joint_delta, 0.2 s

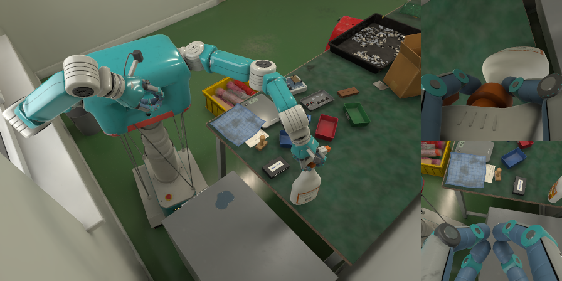R joints 118 39 -57 63 -44 88 -90, 433 18 1253, -16 67 -73, 89 -22 -40, 9, tips 0 -11 123, 11 0 123, 0 11 123, -11 0 123. L joints 88 53 -60 54 -117 91 -36, 670 429 975, 30 32 -90, 61 -79 -7, 23, tips 0 21 121, 22 0 120, 0 -15 123, -19 0 123. Torso joints 344. Camera 1002 -49 1756, -58 22 -79, 41 91 -5

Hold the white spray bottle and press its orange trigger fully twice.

R469495514520499461473499t500500500i500500500m500500500r500500500 L487552519608526506480485t499478487i480498492m495536468r538498468
